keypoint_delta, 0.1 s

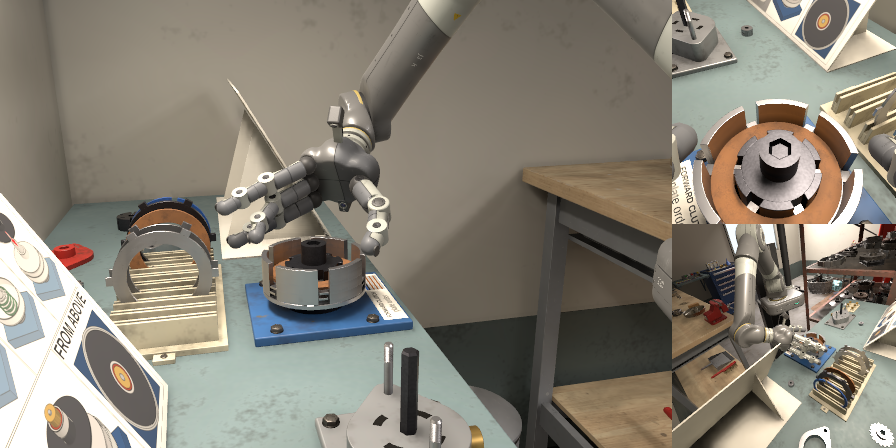R -32 232 726, -27 43 -86, -95 -1 30, 129, tips 0 -77 176, 30 119 162, 0 75 178, -30 119 162. Base. Camera 332, 0 29 96, 100 2 0

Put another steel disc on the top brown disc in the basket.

R499479498519509499486505506t500490500i500506495m500510500r500505496 B500500500
